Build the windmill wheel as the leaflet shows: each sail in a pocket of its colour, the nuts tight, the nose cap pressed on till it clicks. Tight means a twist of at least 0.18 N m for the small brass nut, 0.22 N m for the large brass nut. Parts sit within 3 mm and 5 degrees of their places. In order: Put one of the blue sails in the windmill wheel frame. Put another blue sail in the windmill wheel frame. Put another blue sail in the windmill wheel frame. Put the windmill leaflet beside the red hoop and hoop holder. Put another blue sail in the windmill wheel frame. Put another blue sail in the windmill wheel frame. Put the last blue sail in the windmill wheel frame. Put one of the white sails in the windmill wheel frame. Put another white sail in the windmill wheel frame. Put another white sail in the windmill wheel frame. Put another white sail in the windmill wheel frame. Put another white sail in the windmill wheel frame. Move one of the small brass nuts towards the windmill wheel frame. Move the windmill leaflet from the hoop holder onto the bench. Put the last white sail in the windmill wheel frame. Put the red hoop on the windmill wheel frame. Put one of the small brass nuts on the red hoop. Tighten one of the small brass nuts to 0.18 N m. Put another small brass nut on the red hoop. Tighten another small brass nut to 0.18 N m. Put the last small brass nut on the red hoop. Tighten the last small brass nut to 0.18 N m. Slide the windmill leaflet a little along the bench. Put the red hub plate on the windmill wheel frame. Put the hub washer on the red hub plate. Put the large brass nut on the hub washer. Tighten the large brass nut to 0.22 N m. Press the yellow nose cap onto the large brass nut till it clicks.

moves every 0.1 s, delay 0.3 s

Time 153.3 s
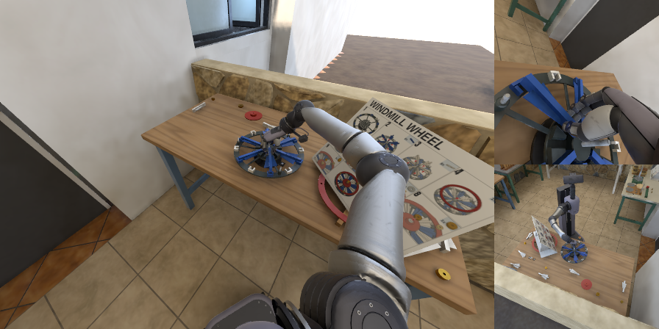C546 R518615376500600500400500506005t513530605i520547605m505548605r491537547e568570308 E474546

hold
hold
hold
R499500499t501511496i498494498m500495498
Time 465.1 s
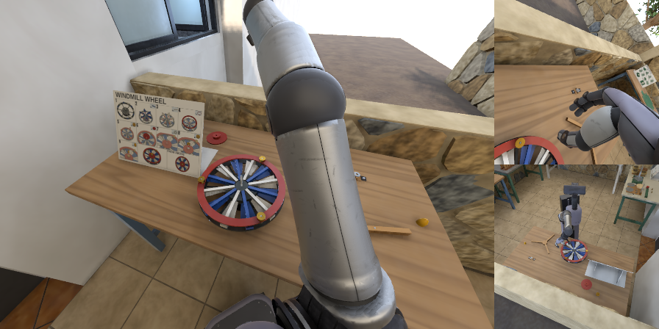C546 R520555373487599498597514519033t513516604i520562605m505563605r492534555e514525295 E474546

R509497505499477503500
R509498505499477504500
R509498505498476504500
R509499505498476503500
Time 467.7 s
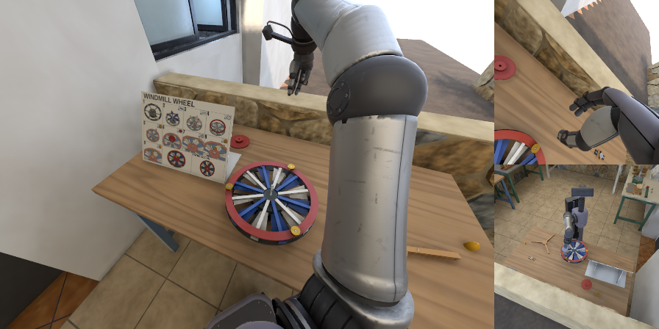C546 R530554378486596478551527582033t513516604i520562605m505563605r492534555e530524296 E474546

R500499499 B554542528
B551540527
B546536525
B540531521
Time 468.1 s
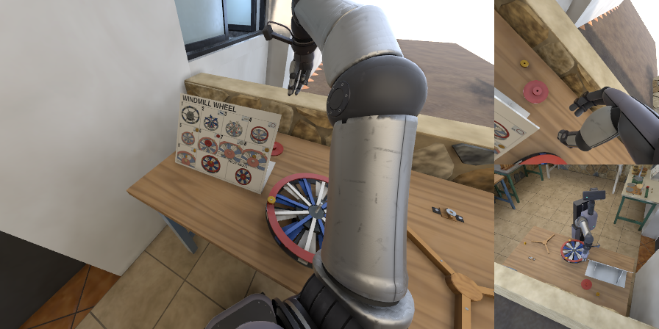C546 R530554378486596477551527582033t513516604i520562605m505563605r492534555e531524295 E474546

B533525517
B525519513
B516512509
B508506504
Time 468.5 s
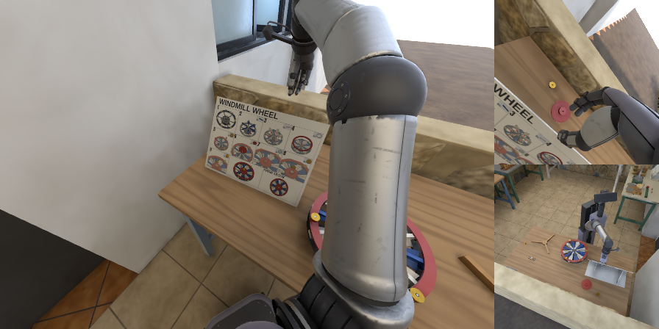C546 R531554378486596477551527582033t513516604i520562605m505563605r492534555e530524296 E474546

hold
hold
hold
hold
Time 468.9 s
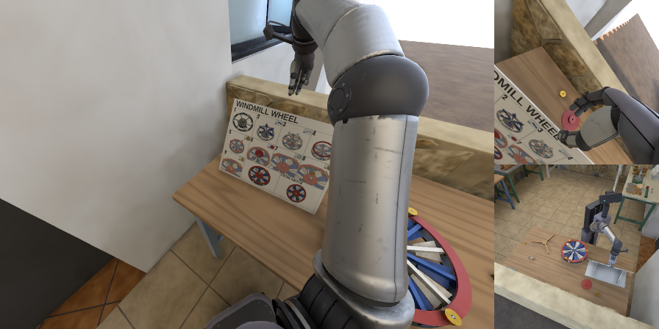C546 R531554378486596477551527582033t513516604i520562605m505563605r492534555e532524295 E474546

hold
hold
hold
R495506498m500501500
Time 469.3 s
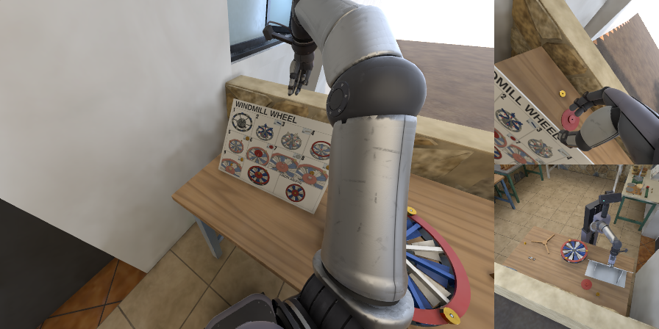C546 R530554378486596477551527582033t513516604i520562605m505563605r492534555e531524296 E474546

R491513497500499499500t500504500i500497500m500498500
R491519497t500500501i500499500m500501500
R494520497t500506499i500496499m500497499r500500499
R498514498t500499500i500501500m500499500r500499500
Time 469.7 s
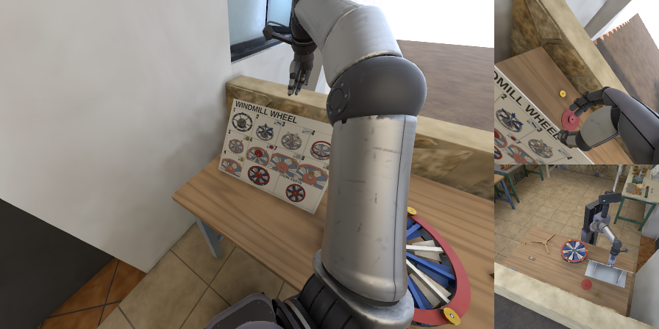C546 R530555378486596477551527582034t513516604i520562605m505563605r492534555e530523295 E474546

hold
R499502499m500501501r500500501
hold
hold
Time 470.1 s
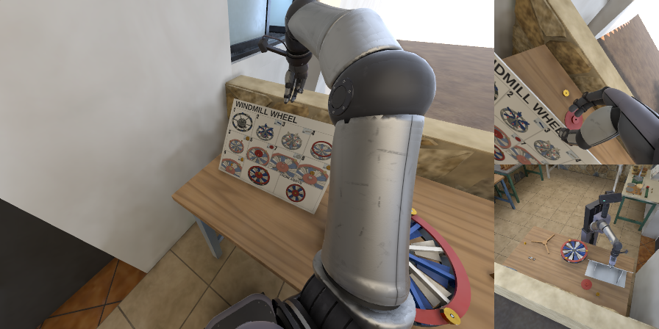C546 R528560378487596477550526582028t513520604i520559605m505561604r492534555e530522293 E474546

hold
hold
R499511499501499500500t500504500i500496500m500496500
R498523500t500505500i500495500m500495500
R497531499501498500500i500495500m500495500
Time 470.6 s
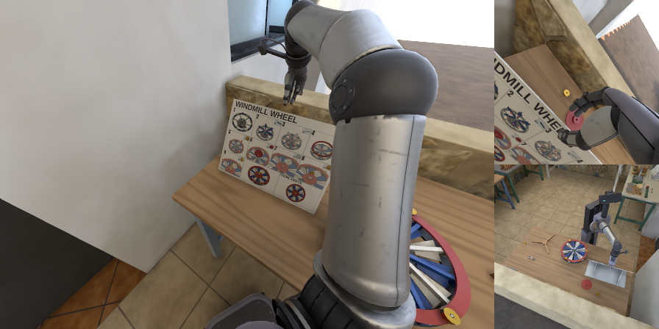C546 R528561378487596477550526582032t513517604i520561605m505562605r492534556e530522293 E474546

R497530498t500503499i500498499m500498499r500500499
R497520497t501513497i499493498m500494498r500500498
R498510497t500502500i500498500m500498500r500500499
Rt501510497i499494499m500494498r500500499
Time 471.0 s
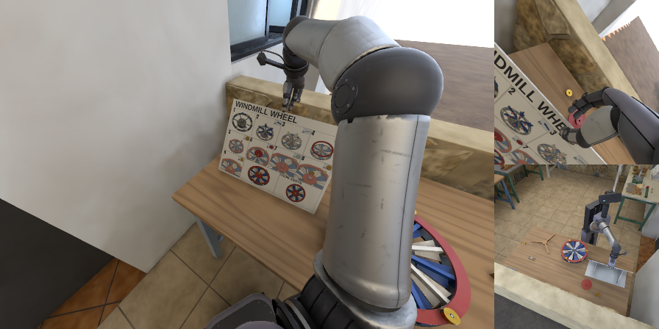C546 R527568378487597478549526583022t513522604i520556605m505557605r492534556e531521293 E474546

Rt499495501i500503501m500502501r500500501
hold
Rt499493502
Rt500501501i501497500m500496500
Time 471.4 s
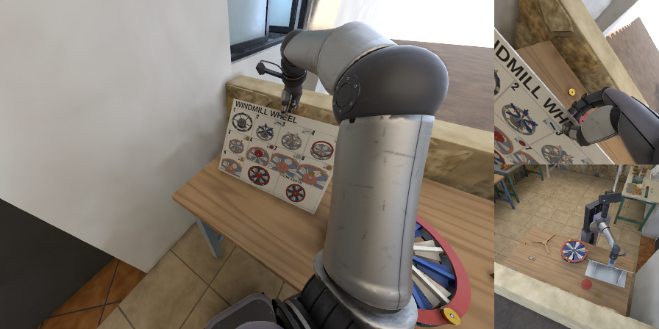C546 R527572377487597478548526584010t513530602i519552604m505552604r492534555e531521292 E474546

Rt500504501
Ri500496500m500495500
Rt500505500i500496500m500496500
Rt500505500i500496500m500496500
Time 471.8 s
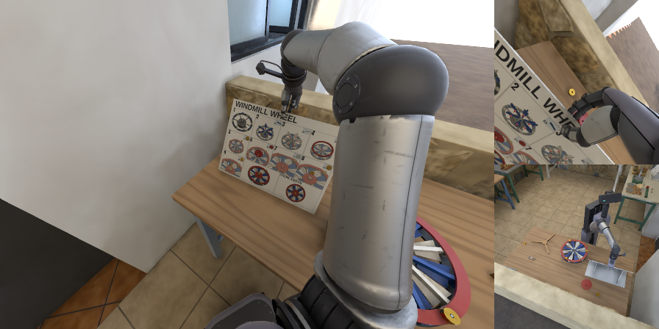C546 R527572377487597478548526584016t512525604i520553605m505553605r492534555e531521292 E474546

Rt500505500i500496500m500495500
Rt500500499i500495500m500496500
Rt500499499i500495500m500495500
Ri500495500m500496500
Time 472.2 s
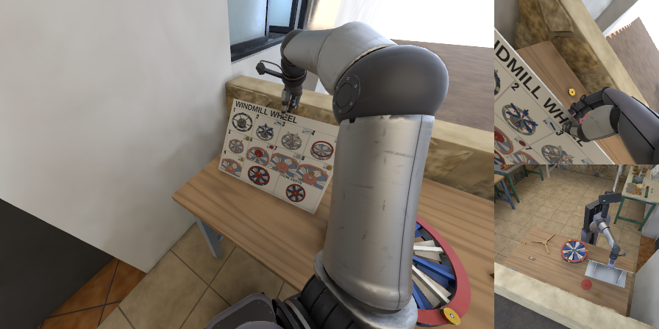C546 R527572377487597478548526584005t512530605i520548605m505547605r492534555e531521292 E474546

Rt501509498i499498499m499498499
Rt502522492i497493496m499493495r500500498
Rt504533483i496488492m499488491
Rt505532482i496485492m499485490r500500497
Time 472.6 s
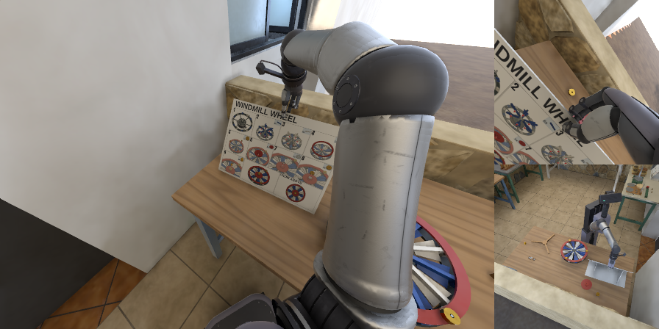C546 R527572377487597478548526584001t513530604i520543605m505543605r492534555e531521292 E474546

Ri496484492m499484490
Rt504530483i494485492r500500498
Rr500500498e512502502
Rr500500498e522504504
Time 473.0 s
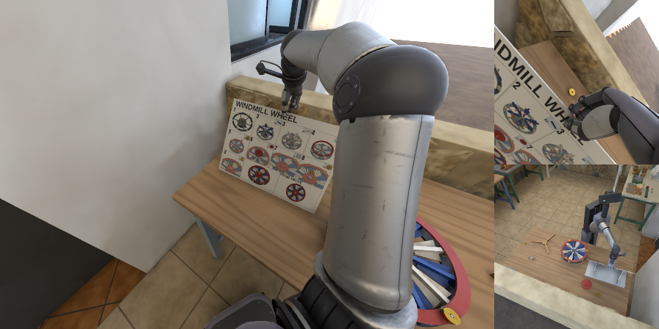C546 R527572377487597478548526584000t513534603i521544605m504544604r492534553e531521292 E474546

Re530507505
Rr500500498e531510506
Re531512507
Re530514508
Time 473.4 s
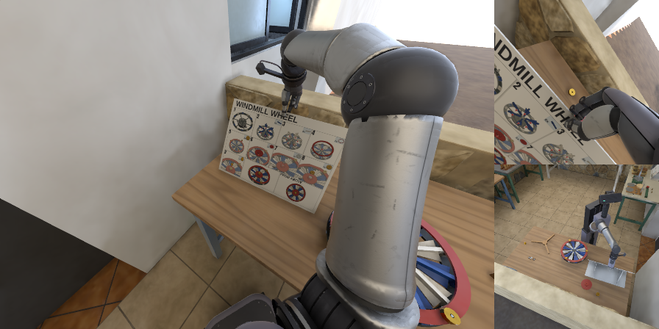C546 R527572377487597478548526584000t512534603i520544605m505544605r492534551e533521292 E474546

Rr500501498e529516510
R499499499e527519511
Re525521511
Re522522512
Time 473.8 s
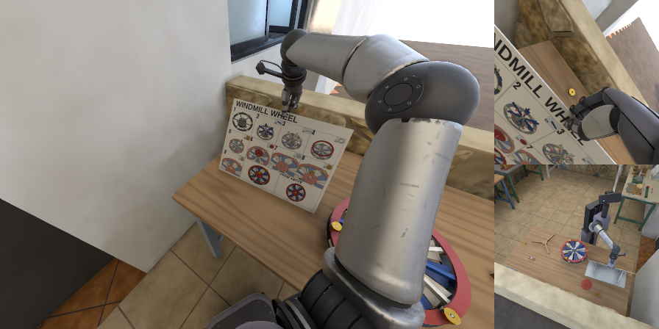C546 R527572377487597478548526584000t512534603i520544605m505544605r492534549e546526295 E474546

Rr500501499e520523512
Re518524512
R499498498e515522511
R497496494e511514506
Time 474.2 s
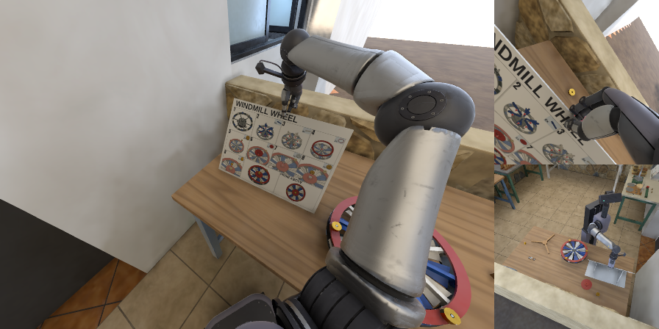C546 R527572377487597478549526584000t512534603i520544605m505544605r492535547e553533299 E474546

R493492488e508505500
R489488480
R485485474
R481484468
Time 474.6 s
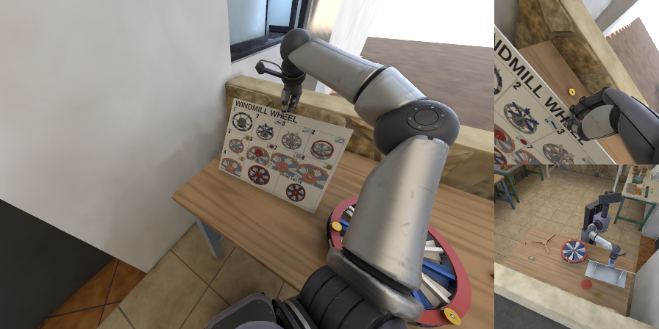C546 R526572376487597478549526584000t512534603i520544605m505544605r492536547e557538301 E474546

R481482468
R486475476
R492467486
R495459493
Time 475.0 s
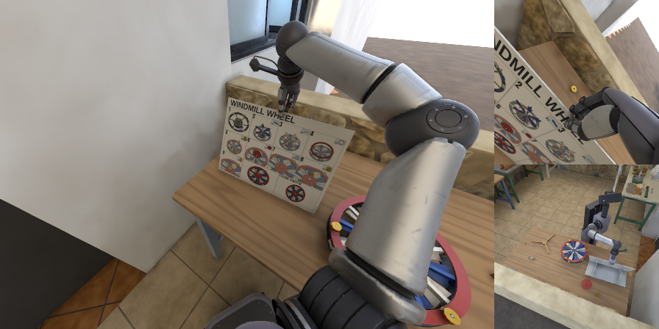C546 R522568369487597478549525584000t512534603i520544605m505544605r492536547e559537298 E474546

R495458491
R489467481500501500500e492489494
R483478470
R479489461500502500500
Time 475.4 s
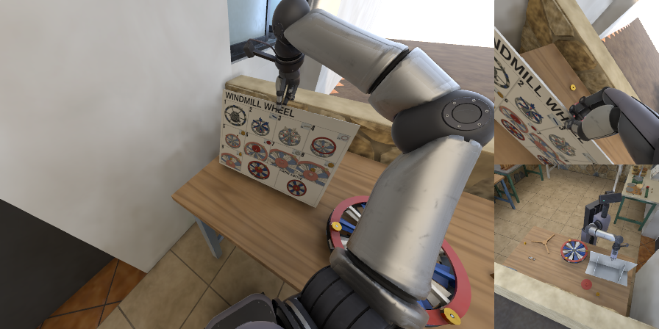C546 R519556364487597478549525584000t512534604i520543604m505543604r492536547e556531295 E474546

R477495458
R476498457499502500500
R477500458e507498492
R478504461e507500495
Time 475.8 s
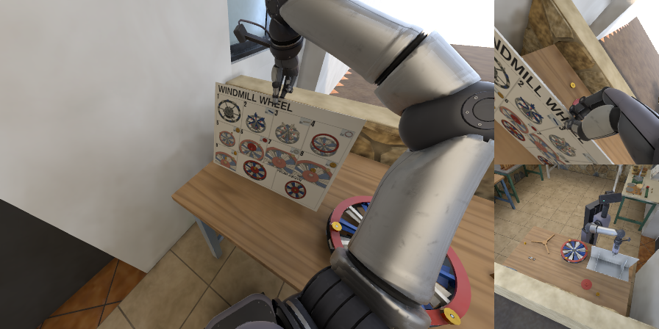C546 R513551353487597479550525583000t512534604i520543604m505543604r492536547e557528292 E474546

R482507467500501500500e507502497
R488506478
hold
hold
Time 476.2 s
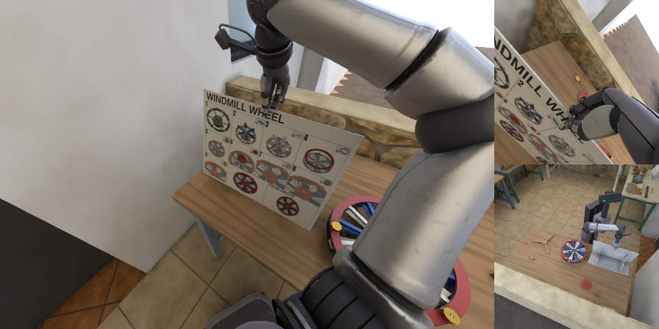C546 R506552340487597478551525582000t512534604i520543604m505543604r492536547e559528289 E474546

hold
R499499499t503531482
hold
R499501499
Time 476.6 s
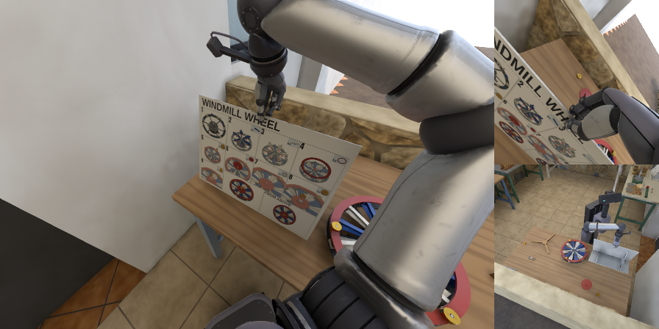C546 R505553338486597479552525582000t512534604i520543604m505543604r492536547e560528289 E474546

R499508499499500500500
R499517499
R498526499
R499529500
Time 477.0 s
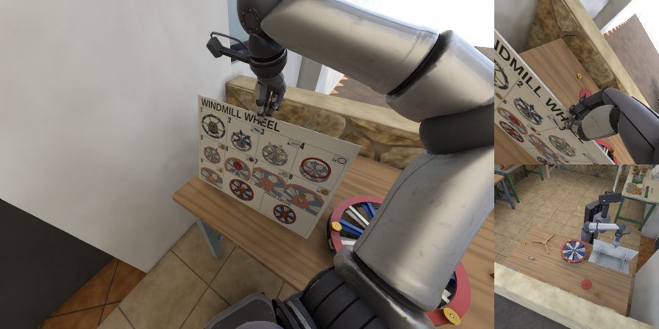C546 R504554338486597479552525582000t512534604i520543604m505543604r492536547e560528289 E474546

R503528505
R508523512
R512518518
R514514522
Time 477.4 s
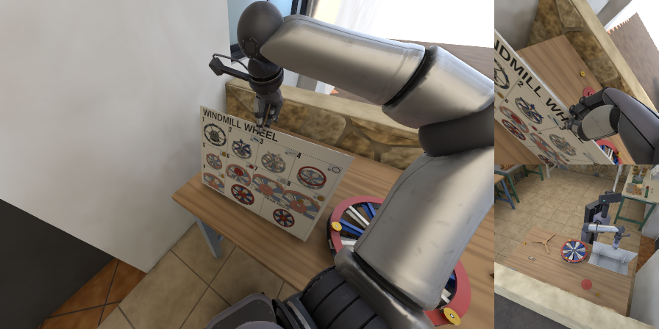C546 R504562338487597478552526582000t512534604i520543604m505543604r492536547e562529290 E474546

R514513522
R513513520500500500500e505512508
R510512517
R508511513
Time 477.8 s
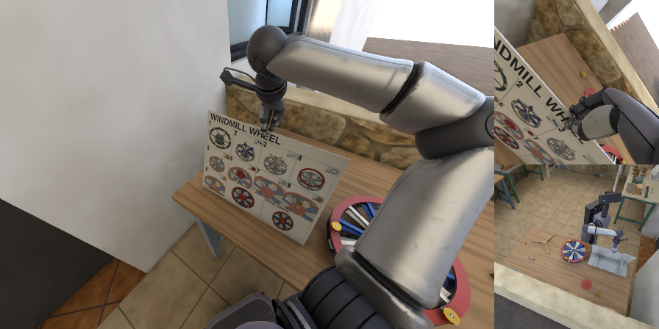C546 R509568345486597478552526582000t512534603i520543604m505543604r492536547e564533292 E474546

R505508508
hold
hold
hold
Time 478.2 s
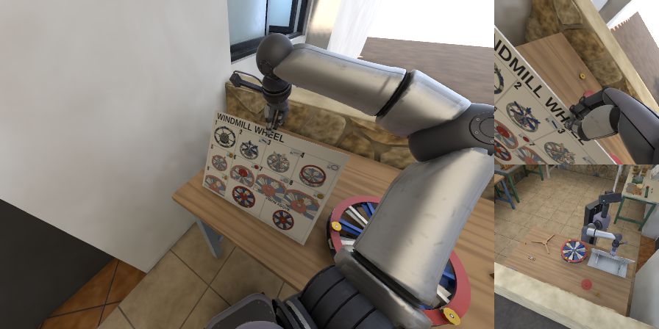C546 R512571350486596478552526582000t512534603i520544604m505543604r492536547e565536294 E474546

Rt503529484i496486493m499485490
R498501498t501515494i498493497m500492496
R498501498500501500500t500499500i499500500m499500500
Rt500498500i499502500m500501500
R499499498500500500500t500497500i500503500m499502500
R499499499t500497500i500503500m500503500
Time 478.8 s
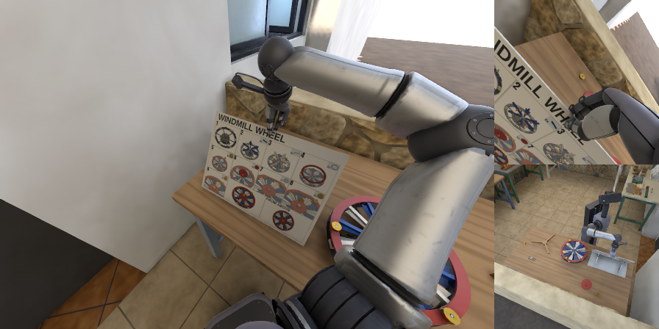C546 R513572351486596478552526582000t512534604i521544605m506544605r492536547e565536294 E474546

R499499499t500492500i501509500m500510500r500499503
Rt500486500i500515500m500517499r500498505
R499498499t500487501m500514500r500498505
R500492500m500508500r500499505
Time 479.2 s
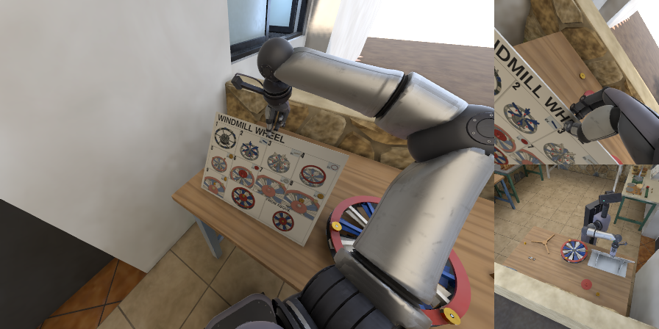C546 R512572350486596478552526581005t512530604i520548605m505548605r492536547e565536294 E474546

R500484501t501496500r500500504
R501474502
R501468502r500500502
R500467501
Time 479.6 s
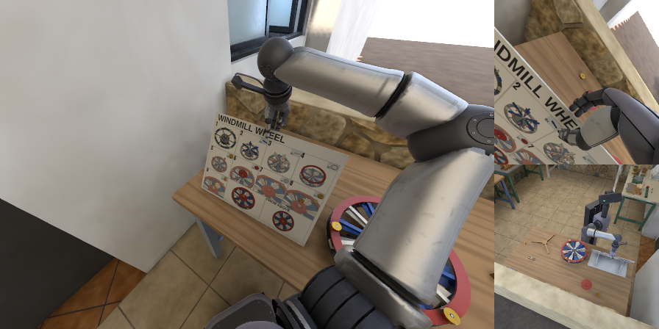C546 R512571351486596478552526581032t512517605i520562605m505563605r492534553e565536294 E474546

R500469500
R499468499
R499468499e489491499
R499475499
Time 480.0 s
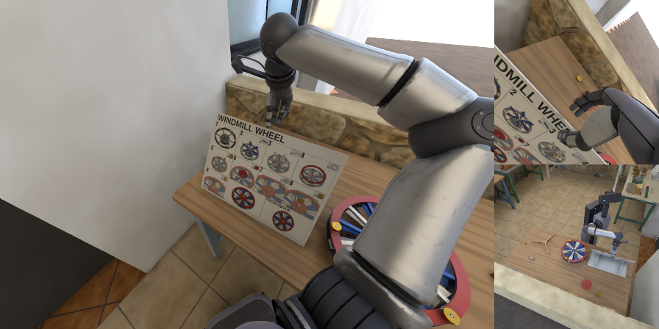C546 R513563351486596478552527581033t513516604i520562605m505563605r492534555e563533293 E474546

R499486499
hold
hold
hold
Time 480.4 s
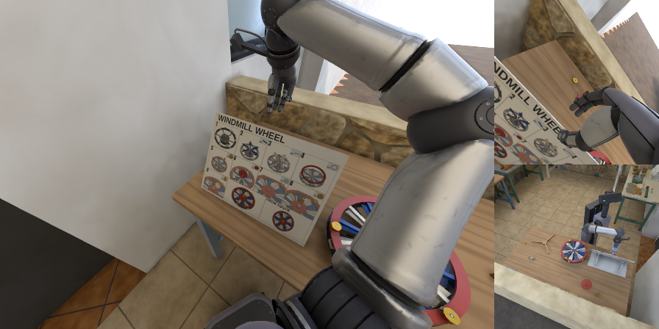C546 R513553351486596478552526581033t513516604i520562605m505563605r492534555e559530292 E474546

B502497495
B508490482
B515480464
B522471448
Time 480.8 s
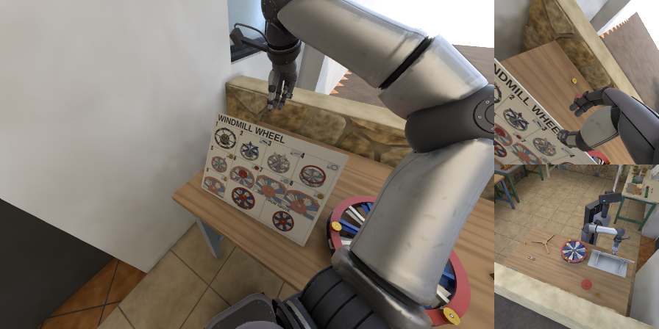C546 R513552351486596478552526581033t513516604i520562605m505563605r492534555e559530292 E474546

B526465439
B527463437
B524466442
B518474454
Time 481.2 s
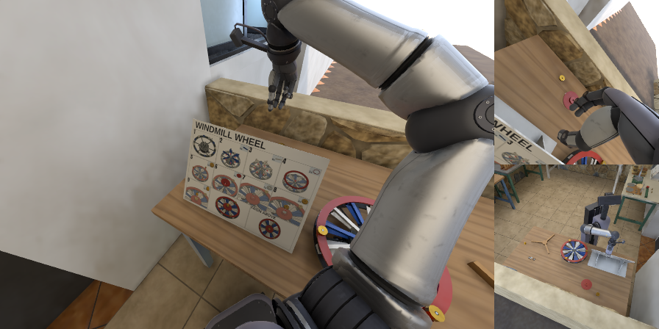C546 R513552352486596478552526581033t513516604i520562605m505563605r492534555e559530292 E474546

B511485472
hold
hold
hold
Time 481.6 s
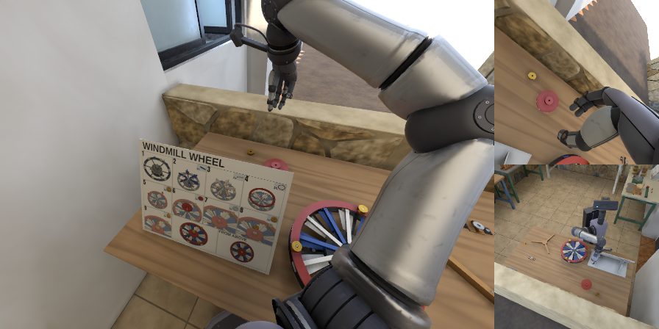C546 R513552351485596477552527581033t513516604i520562605m505563605r492534555e557529291 E474546

hold
hold
hold
hold
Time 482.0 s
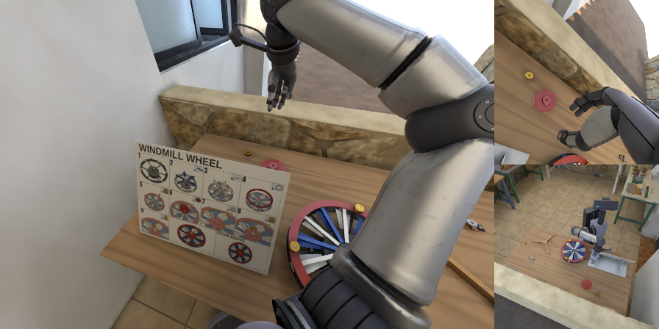C546 R513552351486597478552526582033t513516604i520562605m505563605r492534555e559529293 E474546

hold
hold
hold
R500499502501494499500t500491500i500509500m500508500
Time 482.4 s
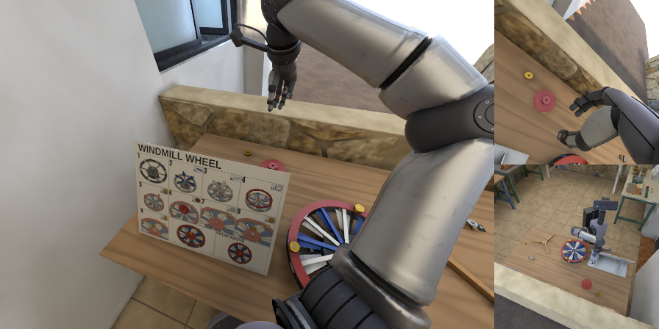C546 R513552351486596478552526581033t513516604i520562605m505563605r492534555e559530292 E474546

R501499505502488499500t500486500i500514500m500514500
R503499509503481499500
R504500511504478499500i500507500
R504500511504476498500t500497500
R504501511504476498500
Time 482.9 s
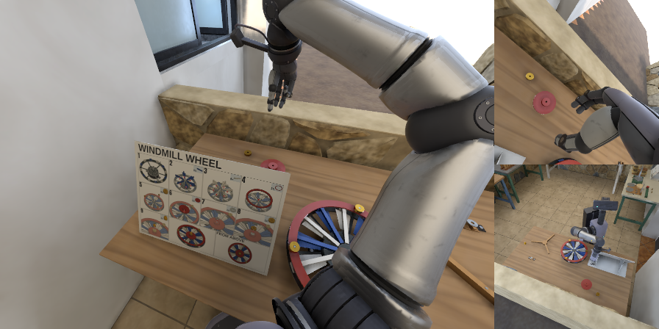C546 R514552353489597478543525587056t513505604i520574605m505574605r492534555e560530292 E474546

R504502511504475499500
R504503512504475500500
R505504512505475500500
R505506512505476500500e513516505
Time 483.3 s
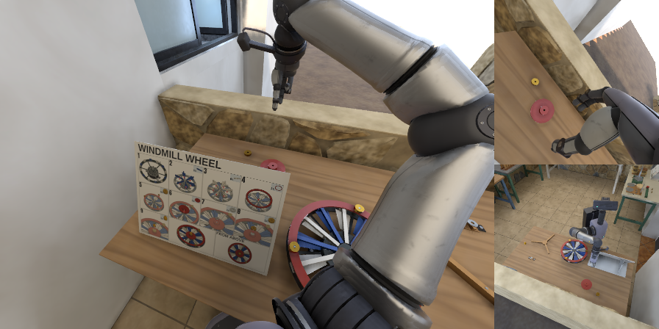C546 R515552357496598480521521595062t513502604i520576605m505577605r492534555e562532293 E474546

R504508511505476500500
R504510511504476501500
R505513511504476501500
R505516511504476501500
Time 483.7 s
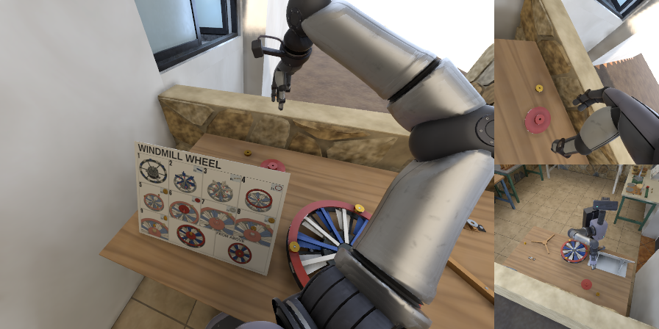C546 R517555361501599485490515598062t513502604i520577605m505577605r492534555e566538294 E474546

R505520511504475501500
R505524511504475502500
R505529511504475502500
R505534511504476503500
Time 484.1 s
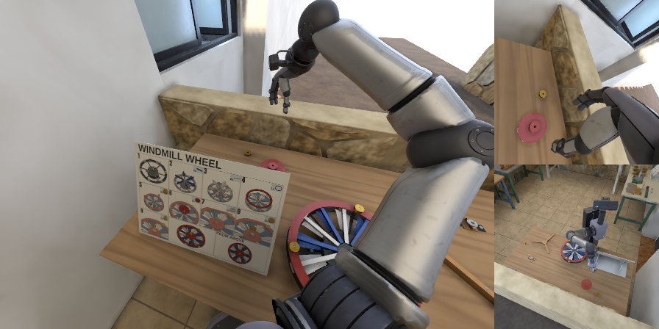C546 R519560365504599490463511592062t513502604i520577605m505577605r492534555e570543296 E474546

R505542511504476503500
R505551511503477503500
R505560510503478502500
R504566509503481502500
